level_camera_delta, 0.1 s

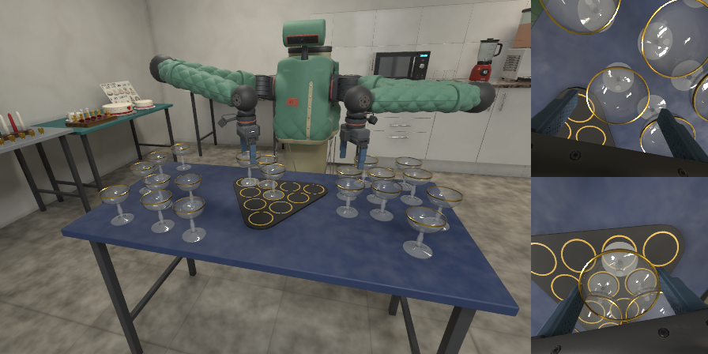R -73 342 929, 0 100 0, -37 0 93, 90. L 295 352 889, 0 100 0, 27 0 -96, 102. Base. Camera 1220, -1 42 91, 100 3 0

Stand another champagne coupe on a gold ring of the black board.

R497499501500500500497 L498500501 B500500500
